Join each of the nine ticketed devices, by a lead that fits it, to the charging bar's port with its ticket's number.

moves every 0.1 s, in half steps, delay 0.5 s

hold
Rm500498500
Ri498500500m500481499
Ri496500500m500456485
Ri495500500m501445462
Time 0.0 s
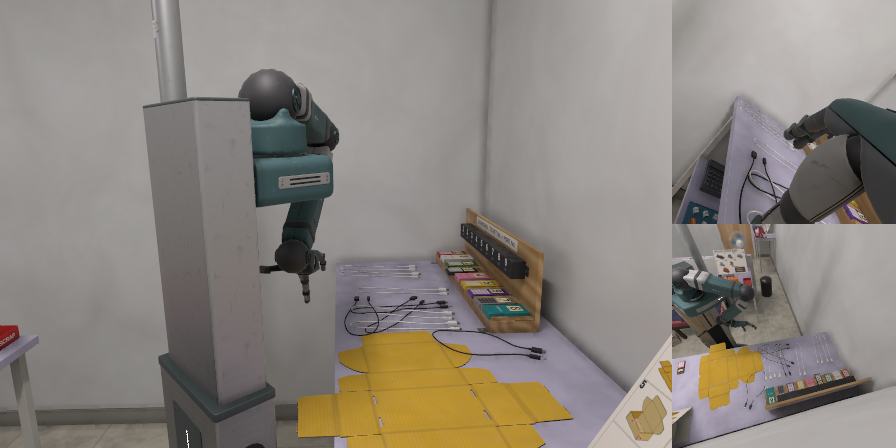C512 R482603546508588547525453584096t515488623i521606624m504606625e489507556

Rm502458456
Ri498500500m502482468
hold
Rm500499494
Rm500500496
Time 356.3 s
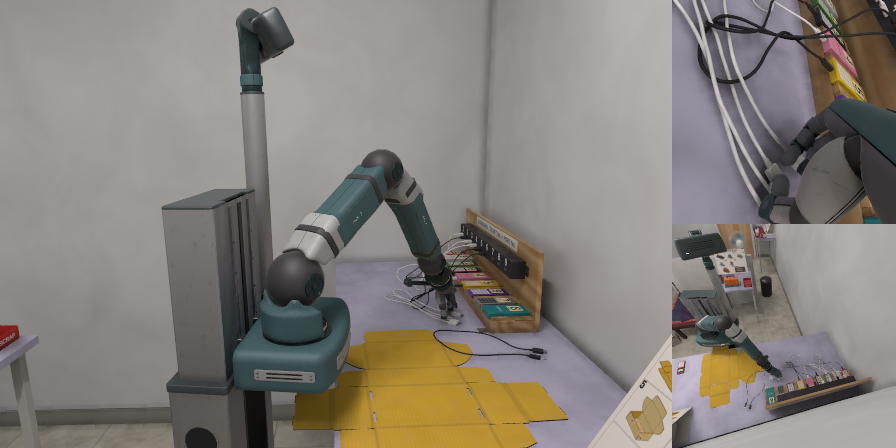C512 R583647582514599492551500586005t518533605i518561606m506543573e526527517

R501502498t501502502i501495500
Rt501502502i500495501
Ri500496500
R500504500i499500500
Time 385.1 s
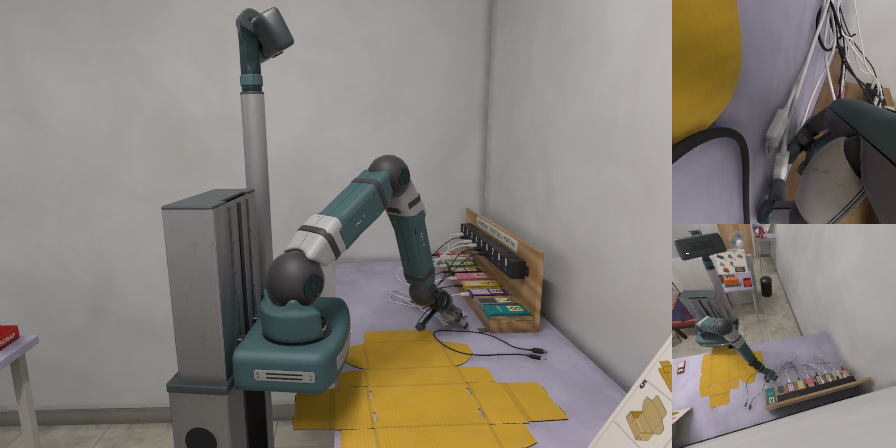C512 R593647572577564501499500600010t517529606i518563607m506543572e530530516

Rt500502500i499500500
Rt501506497i501494497m500500499
R500500500t502511494i502489494m500500497
Rt501507496i501492496
Rt501508496i501493497m500500497
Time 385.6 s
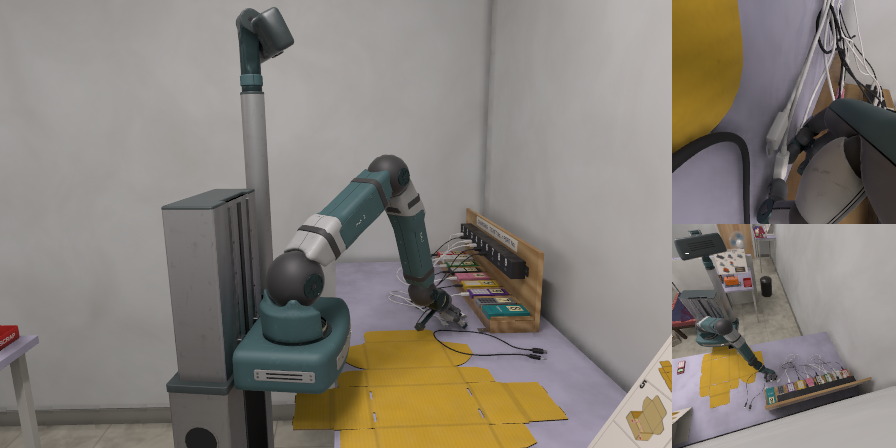C512 R593647572577564501498500600009t517529606i518563608m506543572e530530517

Ri501493498m500500497
Rt501509496m500500497
R500500500501502503500t501508496m500500497
R502500501501508513500t501507496i501494498m500500497
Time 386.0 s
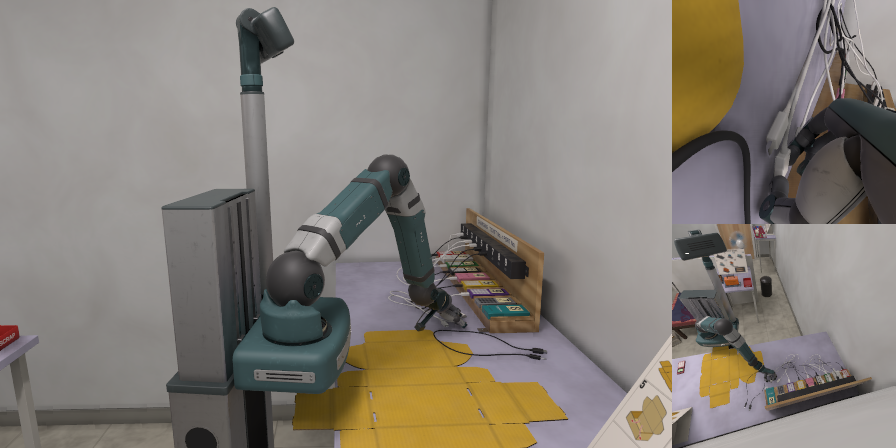C512 R593647572577564501498501600005t517532606i518560606m506543572e530530516

R503500503501514529500m500500497
R502500505503524540500t501506497i501495499m500500497
R500502504506532548500m500501498
R501502503509538547500
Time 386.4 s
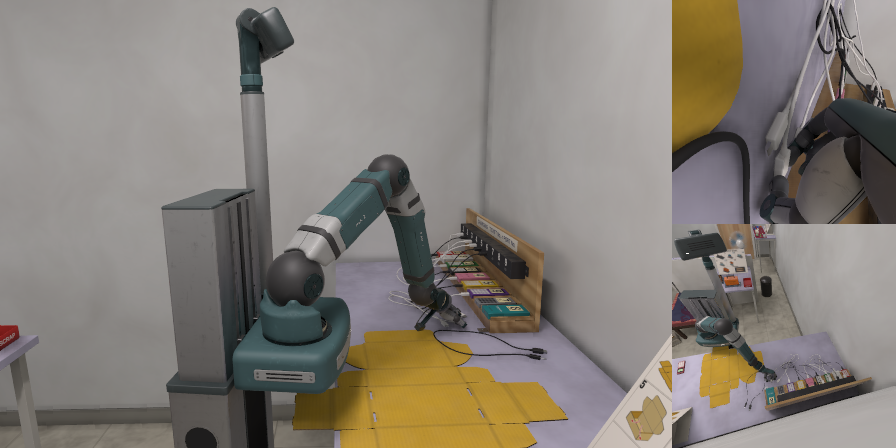C512 R592647572577564501498501600005t517532606i518560607m506543568e530530516

R502502501510540545500i501495498m500501499
R501502498513544542500m500501499
R501502498516546539500t502507496i501494497
R501502498519548534500t502506497i501495498
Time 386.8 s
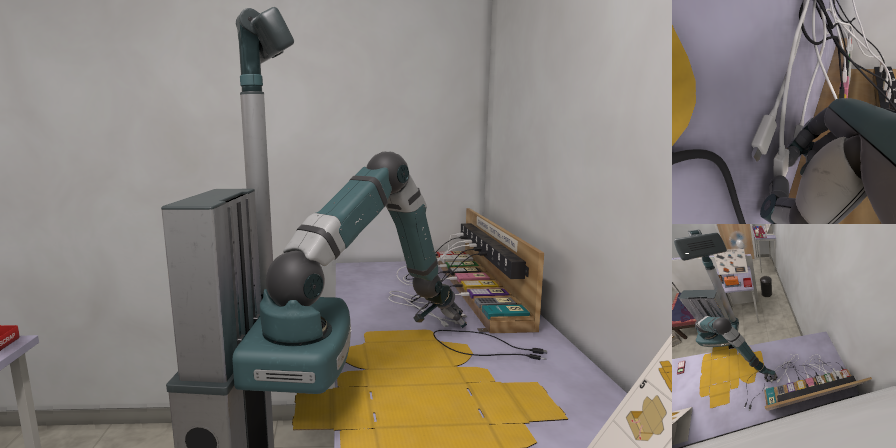C512 R592648572563577495509500600005t517532606i518560607m506543565e529528515

R501502498520548530500t501505497i500495498
R501502498518542525500t501506497i500494497
R501502498516534519500t501507497i501493497
R501502498509520510500t501508496i501492496
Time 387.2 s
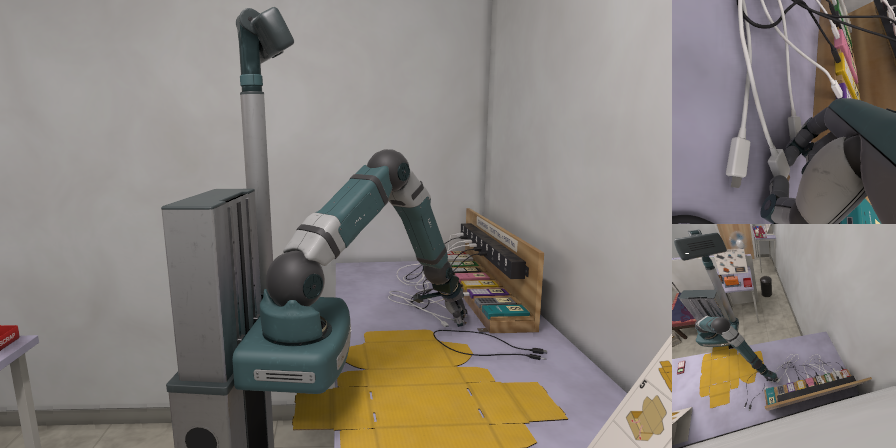C512 R591648572531594488538500592005t517532606i519560607m506544563e530527514

Rt502509495i502491495
Rt501511495i502490495
Ri502489495
Rt501509496i502491496
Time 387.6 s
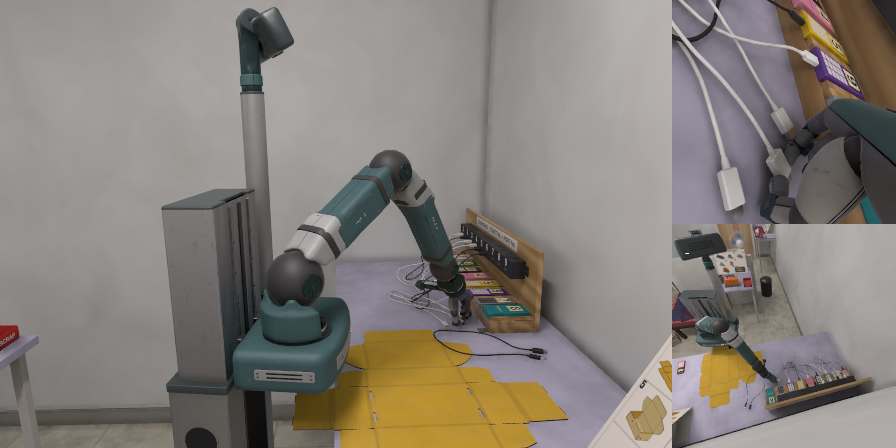C512 R591648572505600495567500574005t517533606i518561607m506545563e531527513

Rt500503499i500496499
Rt500499500i500501500
Rt500496501i499503500
Rt500496500i500504500
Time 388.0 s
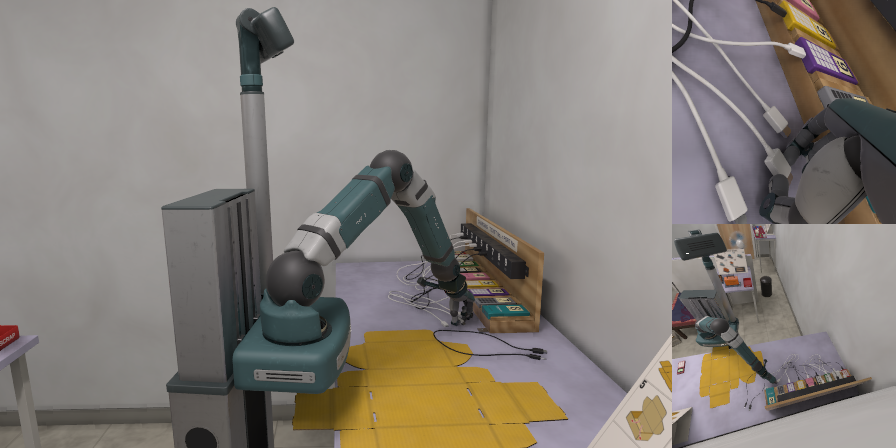C512 R590649572500600499574500568005t518533606i518561607m506545563e531527513

hold
Ri500502500
hold
R499500502
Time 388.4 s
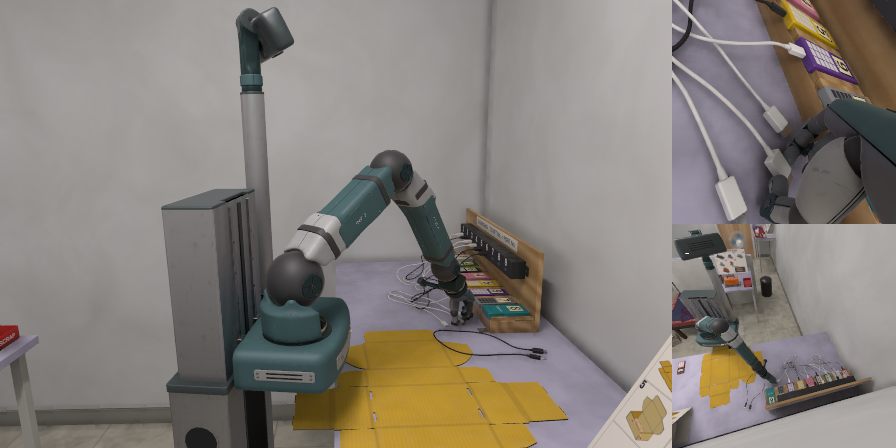C512 R590649572500600499573500568006t518532606i518561608m506545563e531527513

R496500505m500499503
R493500508500498500500m500499505
R493500508
R493500508500498500500
hold
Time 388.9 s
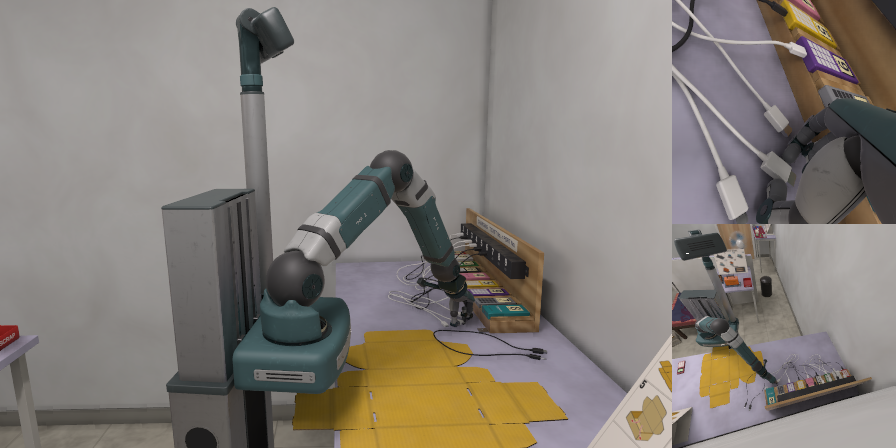C512 R590649572500600499573500568012t518528606i518565607m506545563e531527513

R497500501
hold
Ri499501500
Rt500503500i500497500m500500507
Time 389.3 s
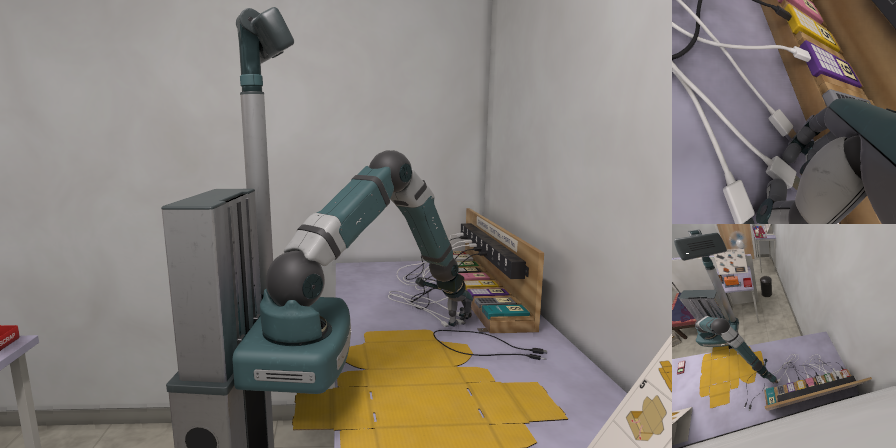C512 R589649573500600499573500569011t518528606i518565607m506544567e531527513

R500500500t500505500i500496500
hold
Rt500503500i500496500
Rt500498500i500499500
